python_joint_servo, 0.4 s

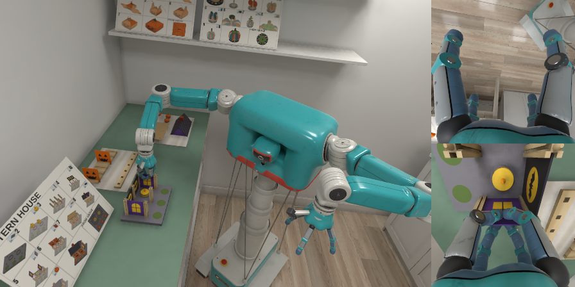R joints 61 73 -65 102 -95 80 -40, 457 -372 90, 2 0 -100, -15 -99 0, 4, tips 0 -8 123, 8 0 124, 0 9 124, -9 0 123. L joints 79 83 -58 118 -74 97 -35, 385 327 265, 0 0 -100, 0 -100 0, 126, tips 0 73 123, 73 0 123, 0 -73 123, -73 0 123. Torso joints 458. Base. Camera 996 384 934, -66 -48 -58, -64 76 10
right.servo_j([1.061, 1.275, -1.138, 1.777, -1.650, 1.399, -0.692])
right.gripper.move(0.004)
right.move_thumb(0.000, -0.008, 0.123)
right.move_index(0.008, 0.000, 0.124)
right.move_middle(0.000, 0.009, 0.124)
right.move_ring(-0.009, 0.000, 0.123)
left.servo_j([1.380, 1.447, -1.012, 2.058, -1.289, 1.692, -0.615])
left.gripper.move(0.126)
left.move_thumb(0.000, 0.073, 0.123)
left.move_index(0.073, 0.000, 0.123)
left.move_middle(0.000, -0.073, 0.123)
left.move_ring(-0.073, 0.000, 0.123)
torso.move(0.458)
base.move(0.000, 0.000, 0.000)

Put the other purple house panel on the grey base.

right.gripper.move(0.013)
right.move_thumb(0.000, -0.014, 0.123)
right.move_index(0.013, 0.000, 0.124)
right.move_middle(0.000, 0.014, 0.124)
right.move_ring(-0.014, 0.000, 0.123)
